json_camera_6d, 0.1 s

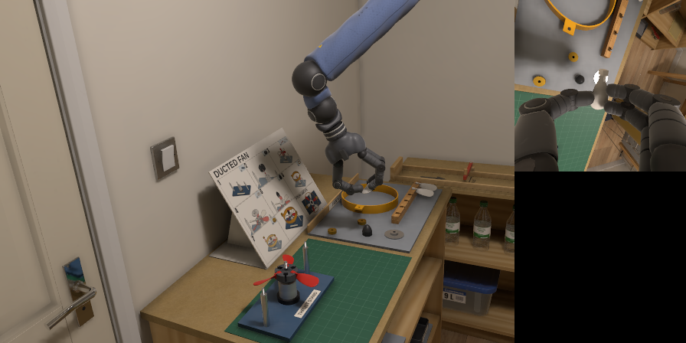R 308 47 1370, 52 81 29, 83 -40 -38, 15, tips 0 -21 159, 15 17 160, -15 17 160. Base. Camera 705, -10 -93 -35
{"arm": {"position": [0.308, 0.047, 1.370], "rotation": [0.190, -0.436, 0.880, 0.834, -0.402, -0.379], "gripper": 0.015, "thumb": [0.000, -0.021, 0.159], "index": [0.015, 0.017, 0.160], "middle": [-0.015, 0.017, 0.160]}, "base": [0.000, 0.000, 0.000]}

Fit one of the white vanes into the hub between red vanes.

{"arm": {"position": [0.256, 0.066, 1.329], "rotation": [0.506, -0.399, 0.765, 0.717, -0.299, -0.630], "gripper": 0.001, "thumb": [0.000, -0.018, 0.158], "index": [0.015, 0.015, 0.159], "middle": [-0.015, 0.014, 0.159]}, "base": [0.000, 0.000, 0.000]}
